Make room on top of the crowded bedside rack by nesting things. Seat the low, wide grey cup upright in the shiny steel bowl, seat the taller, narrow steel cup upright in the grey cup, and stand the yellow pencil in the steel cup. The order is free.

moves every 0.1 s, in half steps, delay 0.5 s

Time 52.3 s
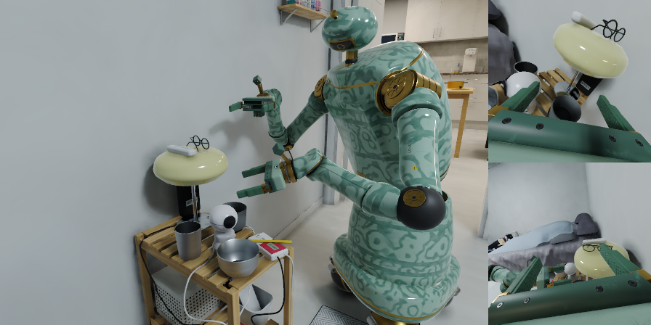C516 R501527503457507410410500543110e545576595 L494581462408536514510486599110e583573392

L497520501495498479500
L497514497497500486500
hold
hold
hold
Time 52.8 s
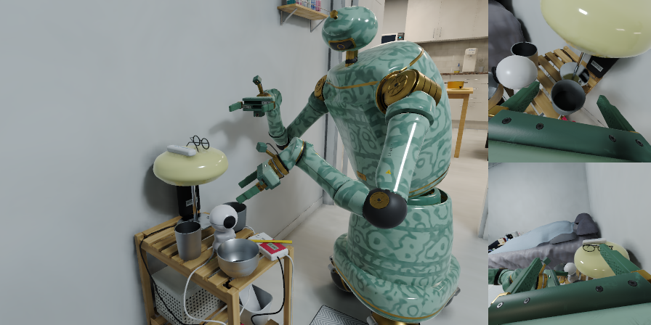C516 R501527503457507410410500543110e545576595 L493589467421561504504499600110e573577403

hold
hold
L497510497
hold
hold
L499506497
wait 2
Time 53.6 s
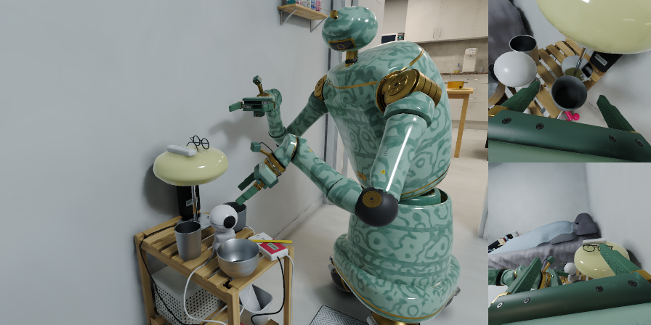C516 R501527503457507410410500543110e545576595 L493590467425566503504500600110e571577405

L494512500
L486522503
L479534505
L475542504
L478540501
L484532498
L485526499
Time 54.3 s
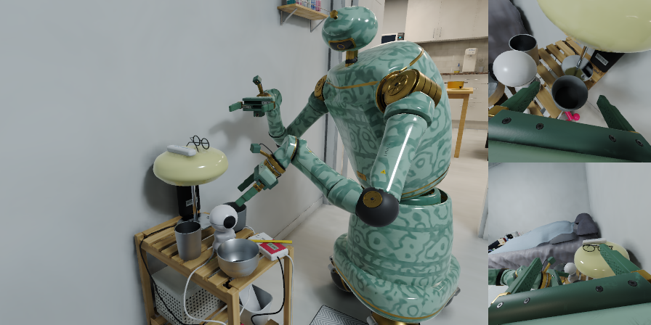C516 R501527503457507410410500543110e545576595 L492592467425566503504500600110e571577405

L487522500
L492516499
hold
L499506497
hold
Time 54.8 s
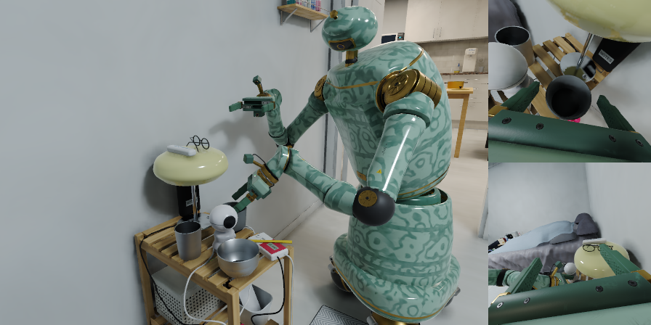C516 R501527503457507410410500543110e545576595 L487600468425566503504500600110e570577406

L499506497500500500462
hold
hold
hold
hold
L501492498
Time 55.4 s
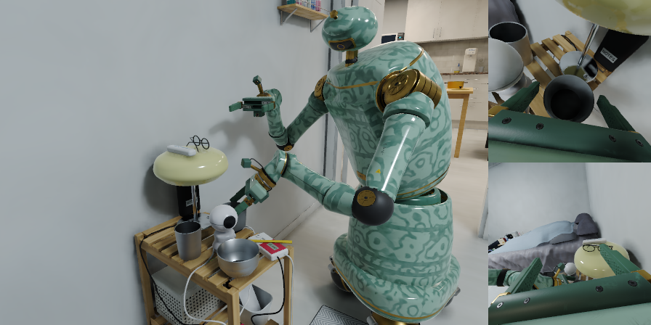C516 R501527503457507410410500543110e545576595 L486602468425566503504500600110e570577406

L503474497500502500500
L510448491500506500500
L521426482500510500500
L527414467500510500500
L530416453501512498500
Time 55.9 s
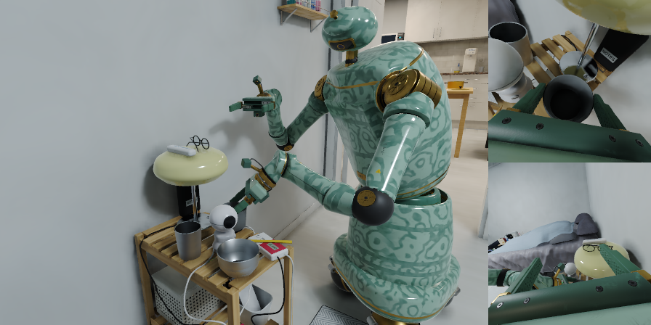C516 R501527503457507410410500543110e545576595 L486601468425566503504500600089e570577406

L524422439501512498500
L518430426500512500500
L511444410500514500500
L502462401501514498500
L494482394501512498500
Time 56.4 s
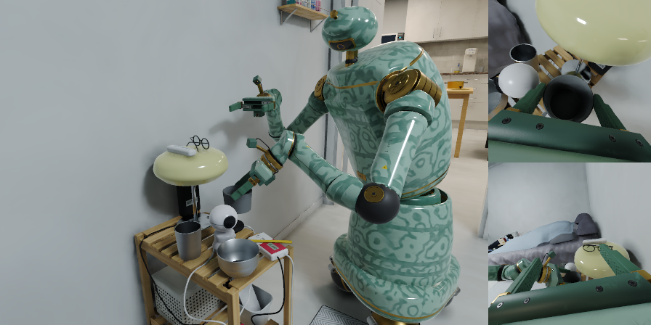C516 R501527503457507410410500543110e545576595 L492581462425566509512500599089e570571397

L490500390500510500500
L487522393500508500500
L486546402500508500500
L487566419500506500500
L491582437500504500500e525508501
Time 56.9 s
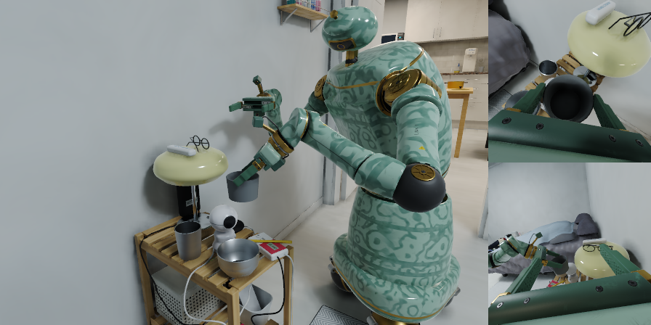C516 R501527503457507410410500543110e545576595 L494567439427566518524500597089e582554377

L493578461500504500500e514520507
L497562480
L498540493
L499518497
hold
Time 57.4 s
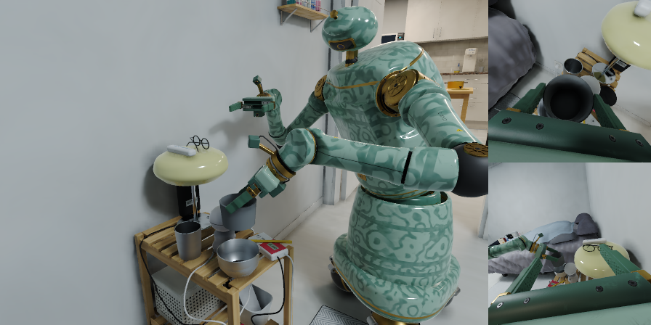C516 R501527503457507410410500543110e545576595 L492579416428566522530500595089e596547371

hold
L499508497
L499520496
L499534496
L498548495
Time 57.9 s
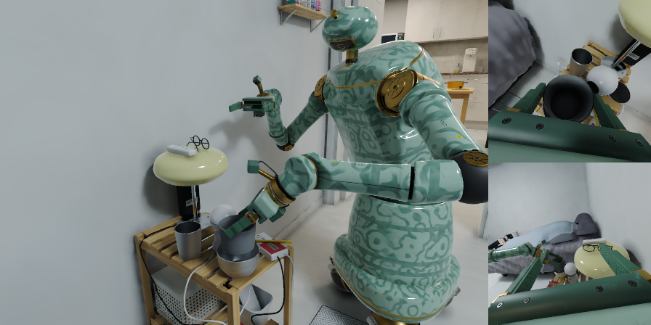C516 R501527503457507410410500543110e545576595 L491588414428566523531500595089e597550372

L499554497
L499546497
L499532497
L499522497
L499518497
hold
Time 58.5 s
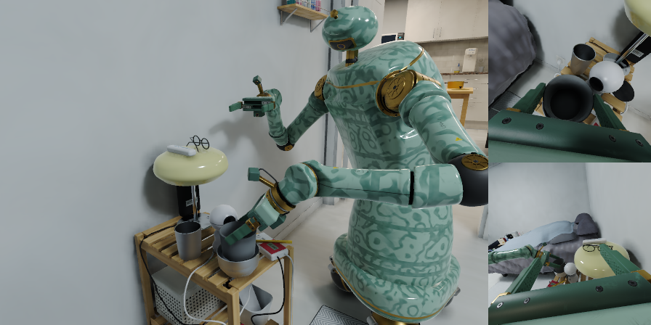C516 R501527503457507410410500543110e545576595 L491595414428566523531500595089e597553374

L499510497
hold
hold
L499508497501500498514
hold
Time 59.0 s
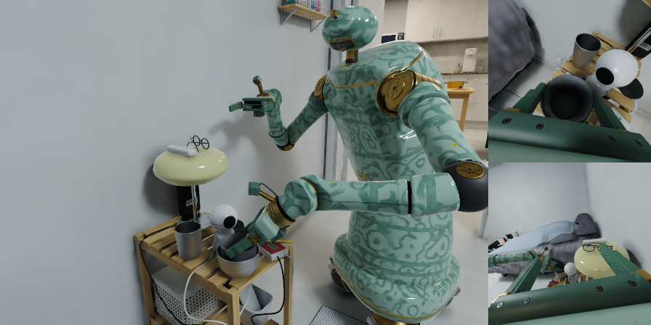C516 R501527503457507410410500543110e545576595 L492601414428566523531500595089e598555375

hold
hold
L499494496499502497500
L502476494498502495500
L496452494497502490500
L480428497495502485500
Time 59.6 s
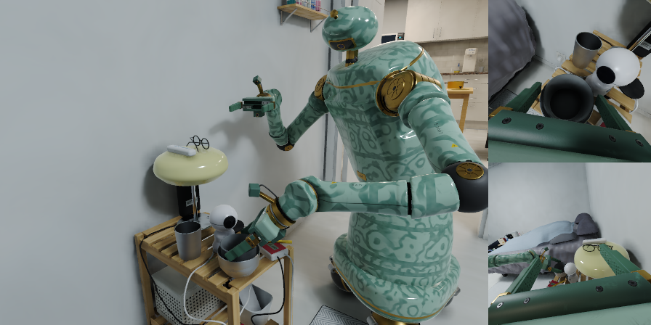C516 R501527503457507410410500543110e545576595 L492601414428566523530500595103e597555375

R497504497 L457424506493502478500
L438434520492504474500
L420454533490504473500
L414478546490504473500
L415506553490504473500
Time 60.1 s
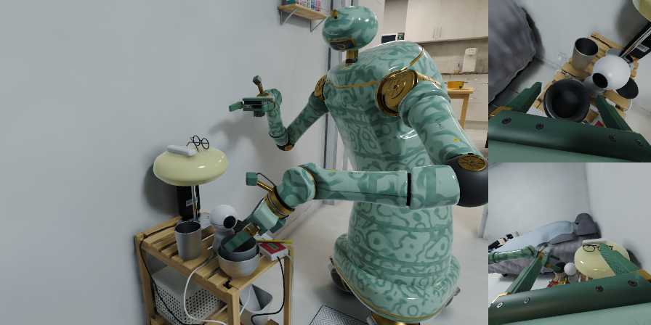C516 R501527503457507410410500543110e545576595 L490591413433571522531501595103e594550373

L424536551491504478500
L441550540493502483500
L462552523495500490500
L478538507
L491524501
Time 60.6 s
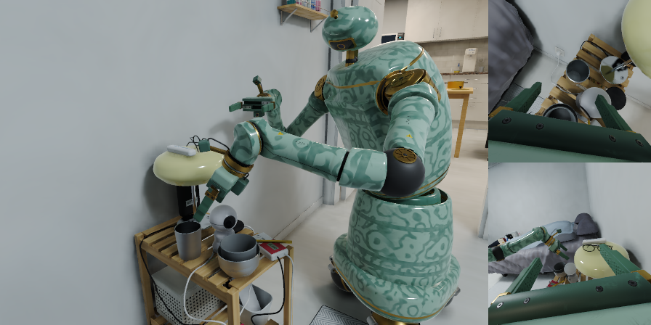C516 R501528503457507410410500543110e545576595 L471580423453586518535500594103e563549385

L496512499500500500500
hold
hold
L491516501500500500489
L483530505
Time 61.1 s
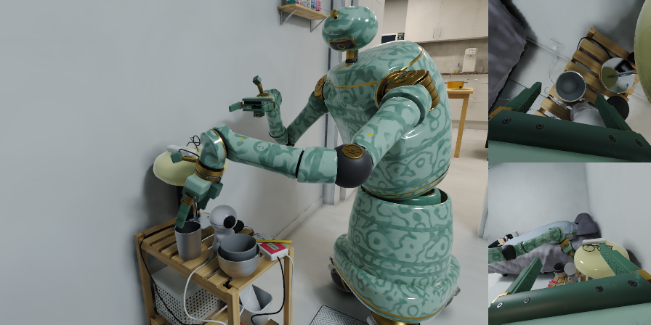C516 R501528503457507410410500543110e545576595 L462589429461591515536500593103e551550396

L480542508
L480546508
L483540505
L486532503
L489526502
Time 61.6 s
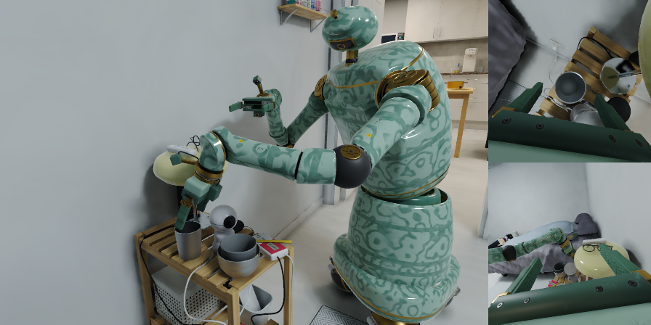C516 R501527503457507410410500543110e545576595 L461591430461591515536500593091e551551397

L489522500
L492514499
L496508499
hold
hold
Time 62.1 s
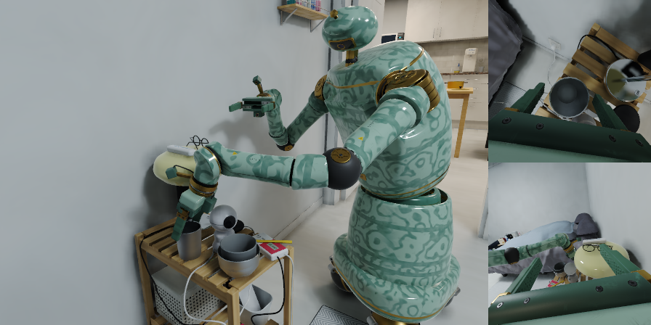C516 R501528503457507410410500543110e545576595 L457600432461591515536500593092e548554403

L497506497500500500460
hold
hold
L496504499
L497502497
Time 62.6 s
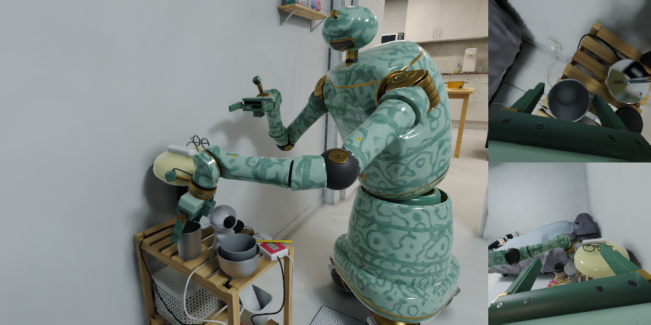C516 R501528503457507410410500543110e545576595 L457602432461591515536500593092e548554404

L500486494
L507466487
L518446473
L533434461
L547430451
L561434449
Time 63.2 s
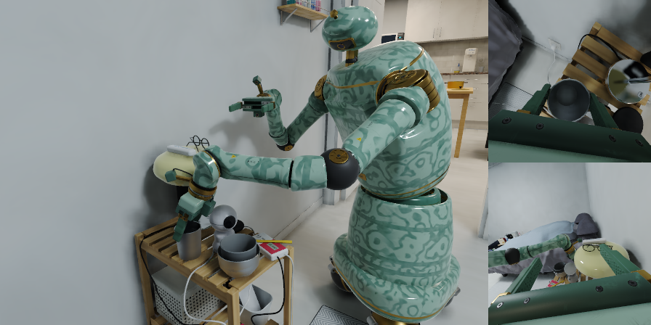C516 R501528503457507410410500543110e545576595 L457601432461591515536500593071e548554404

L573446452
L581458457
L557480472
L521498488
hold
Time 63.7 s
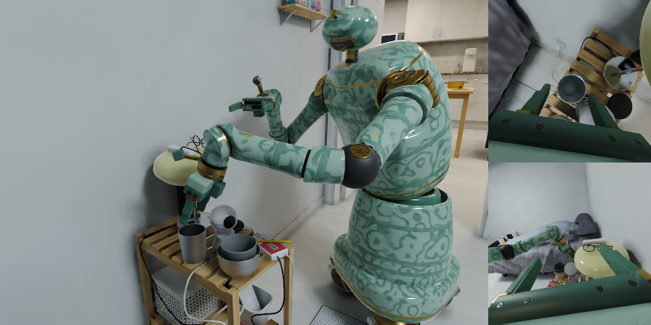C516 R501528503457507410410500543110e545576595 L468583422460590514536501593052e557548390

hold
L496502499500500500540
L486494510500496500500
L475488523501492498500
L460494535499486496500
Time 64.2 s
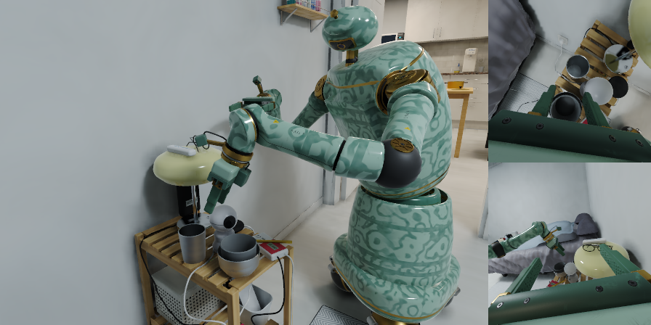C516 R501528503457507410410500543110e545576595 L479576417460591515536501593052e566545381

L448510539500480494500
L444544533499478496500
L450578522499480496500
L457596512499484496500
L466598507499490497500
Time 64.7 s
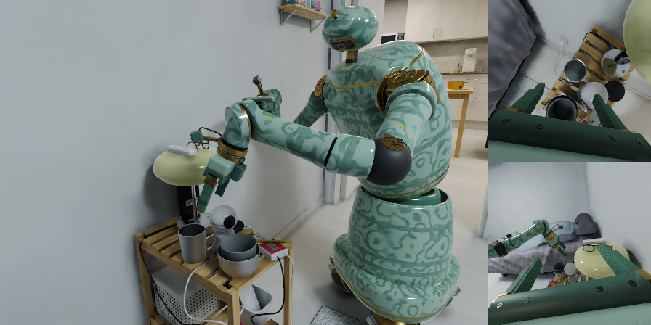C516 R501527503457507410410500543110e545576595 L475574421461591512531500595092e560544385

R499502496 L476582502498494499500
L484562498
L488544498
L492534499
L494520498
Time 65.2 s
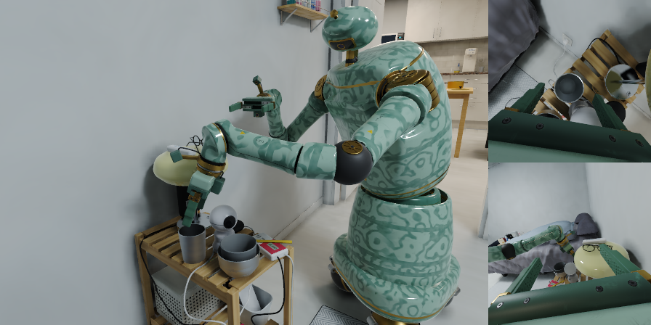C516 R501528503457507410410500543110e545576595 L463589427464593506516499599092e551548396

hold
hold
hold
L496506499500498500460
hold
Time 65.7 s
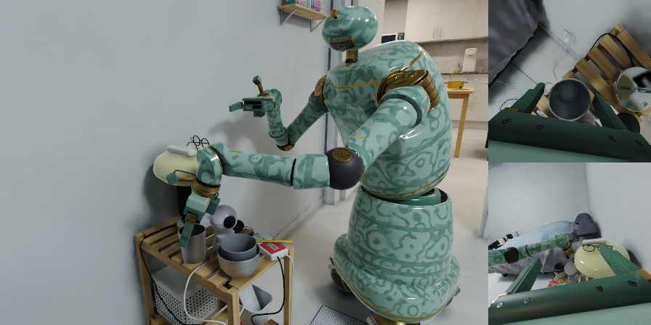C516 R501528503457507410410500543110e545576595 L461602427464593505514500599092e549553401

hold
hold
L499502497
L499488497500502500500
L500468494
L509444486503506499500
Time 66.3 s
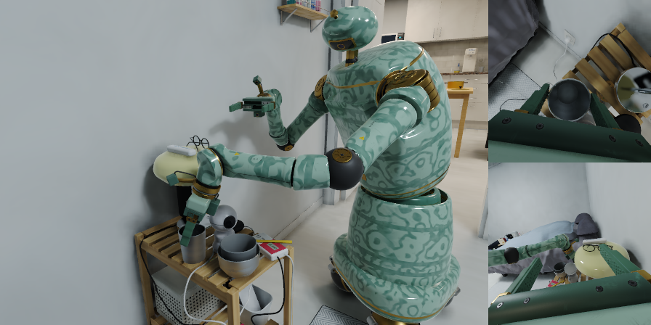C516 R501528503457507410410500543110e545576595 L460602427463593504513501599071e549553402

L521428478503508499500
L537426467501510498500
L553434459501512498500
L569448457501514498500
L580466461501514498500
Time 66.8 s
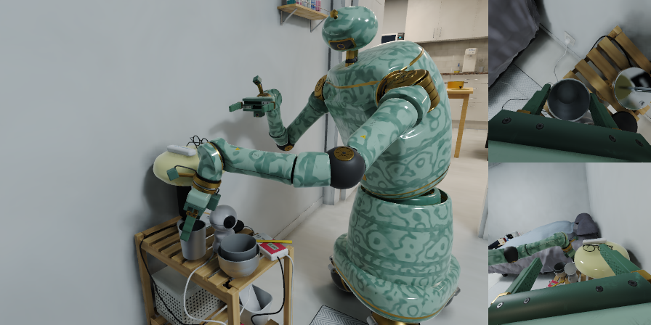C516 R501528503457507410410500543110e545576595 L462595426463593505515500599070e550551399

L585486469501514498500
L583506477501514498500
L561520484501512498500
L537526492501508498500
L516520497
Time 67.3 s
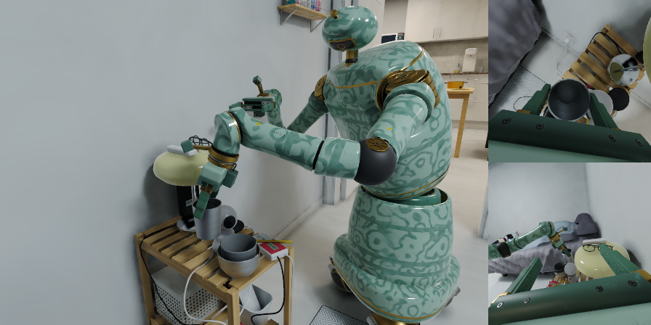C516 R501528503457507410410500543110e545576595 L475578418464593509524500597070e558546387

hold
L499506497
hold
L499508497
L498524499
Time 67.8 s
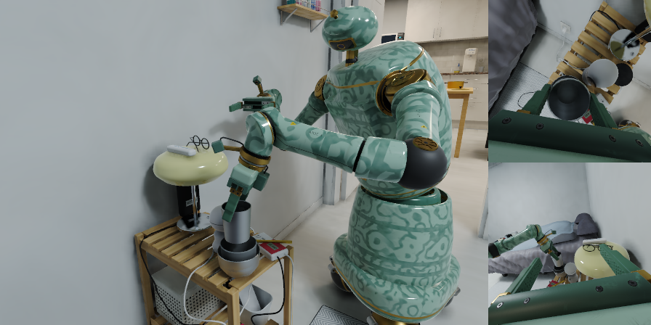C516 R501528503457507410410500543110e545576595 L491580414465593512533501594070e575544376

L498542499
L496562499
L497572497
L499562497
L498544499
L498528499
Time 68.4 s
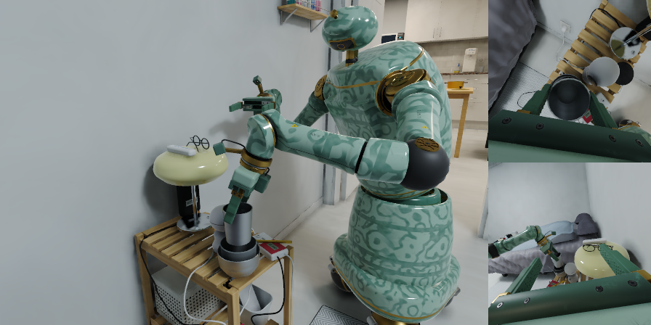C516 R501527503457507410410500543110e545576595 L491583414465593512534501594070e576546376

L499522497
hold
hold
hold
L499506497500500500500
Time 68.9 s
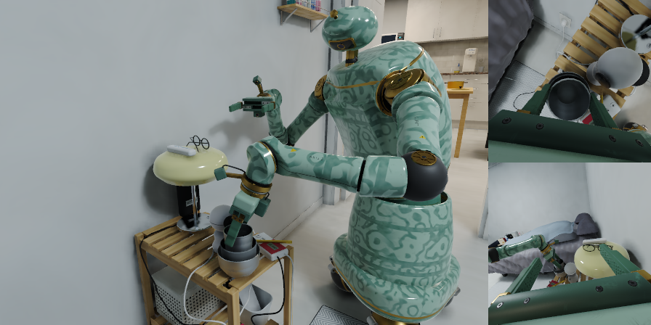C516 R501527503457507410410500543110e545576595 L491596414465593512534500594070e577551378

hold
hold
hold
L499504497
hold
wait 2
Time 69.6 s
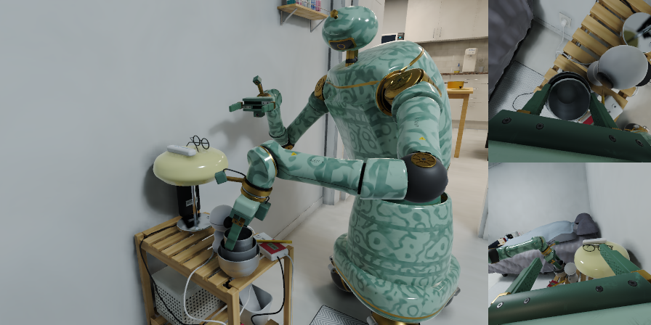C516 R501528503457507410410500543110e545576595 L491597414465593512534501594070e577551378

L497504497500500500515
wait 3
L499502497
L503488497
L508472494501498504500
L521460495502494511500
L536462496505490517500
L556482505507486522500
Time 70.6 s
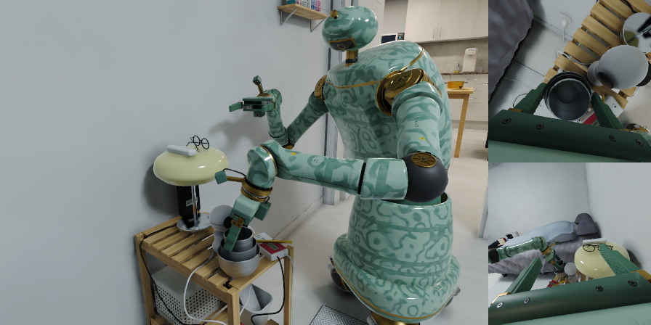C516 R501528503457507410410500543110e545576595 L491597414464593512533501594085e577551378

L572508519508484524500
L580530533508486524500
L577540540506488524500
L575548546505490521500
L572550547506490519500
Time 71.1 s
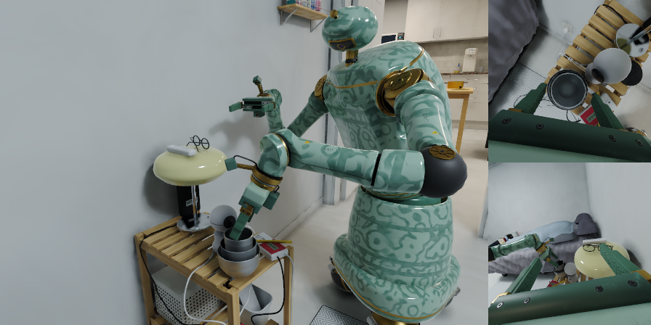C516 R501527503457507410410500543110e545576595 L497588413455588511528502596085e589545372

L566548547504490518500
L557546544505492517500
L540540531504494512500
L523532519502496507500
L510520508
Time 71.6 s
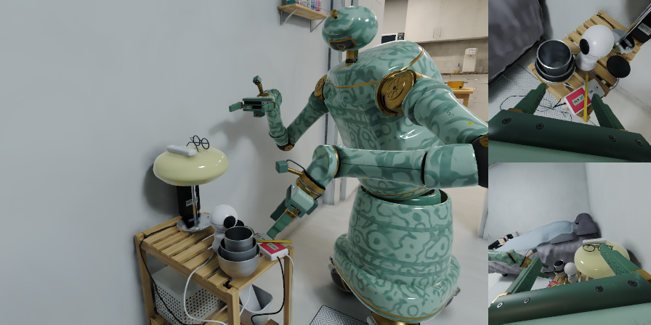C516 R501528503457507410410500543110e545576595 L518596424436576509515501599085e607543369

L502510501499498502500
hold
hold
L493518495501500498460
L487530495501500498460
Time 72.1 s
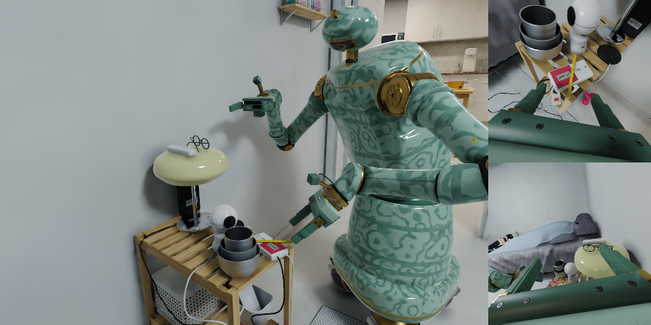C516 R501528503457507410410500543110e545576595 L530605434427568507509500600085e613551372

L486532497500500500460
L488528498500500500472
L490526499
L492524499
L496516499
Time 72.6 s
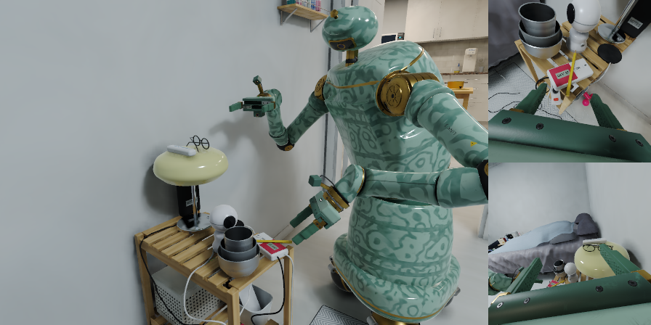C516 R501527503457507410410500543110e545576595 L529607433427568506509500600053e613553373

hold
hold
L499506497500500500483
hold
hold
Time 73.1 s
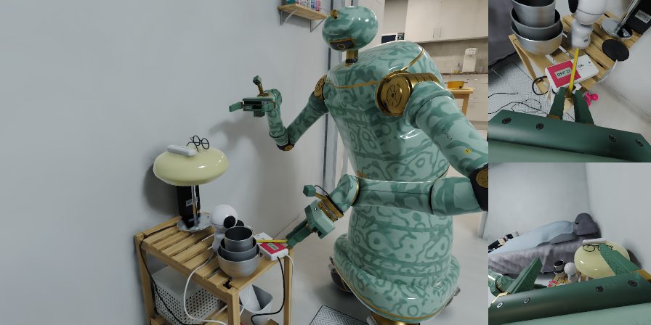C516 R501528503457507410410500543110e545576595 L527612434427568506509500600017e612557375

hold
L500498494499502497500
L502484484496506492500
L501464473495512485500
L501448462492518476500
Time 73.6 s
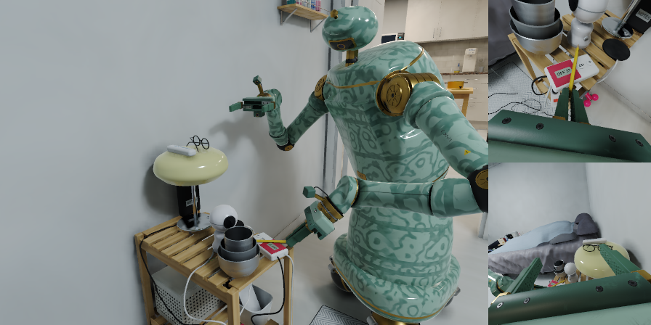C516 R501528503457507410410500543110e545576595 L527613434427568506509500600006e612557376

L498436457487520470500
L497430456486520469500
L491428461484518469500
L486430467481518470500
L482432474479518469500
